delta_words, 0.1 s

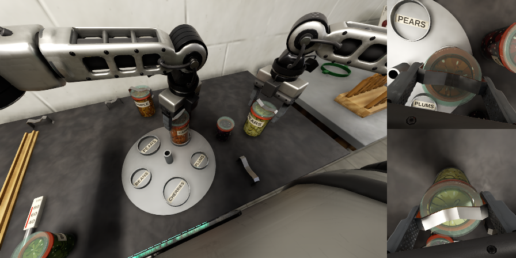R 227 300 316, 0 100 0, 57 0 -82, 81. L -49 303 288, -18 98 13, 59 0 81, 81. Base. Head -20 52. Camera 423, 0 78 62, 100 0 0

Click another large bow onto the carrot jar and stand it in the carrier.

R up 2 tipaway 0 close 10 L down 2 tipaway 0 close 10 B500500500
